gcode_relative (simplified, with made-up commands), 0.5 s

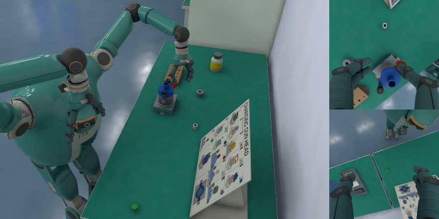R 322 -187 395, 0 0 -100, 0 100 0, 126, tips 0 -75 146, 12 74 147, -12 74 147. L 366 454 203, 11 -10 -99, -47 -88 4, 57, tips 0 38 146, 12 -36 146, -12 -36 147. Base. Camera 867 -711 1067, -35 69 -64, 88 47 3

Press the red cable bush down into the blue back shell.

T2 G91 G1 X-63.0 Y36.9 Z-19.3 A-1.6 B-2.3 C-2.2 S55.7
T2 M100 (thumb) 0.0 -1.2 0.1
